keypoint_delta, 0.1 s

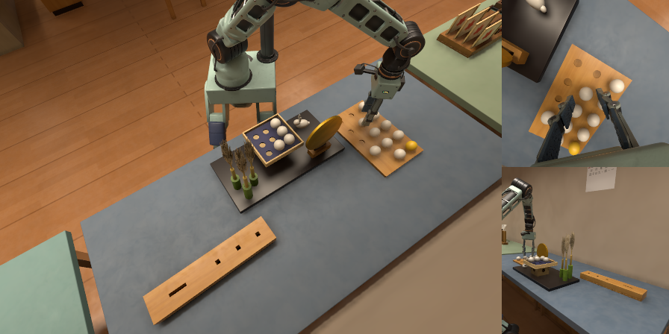R 359 698 570, -1 100 0, 21 0 98, 52. Base. Camera 772, -7 88 47, 100 8 0

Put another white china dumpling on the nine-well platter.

R500503500500501500500501500 B500500500
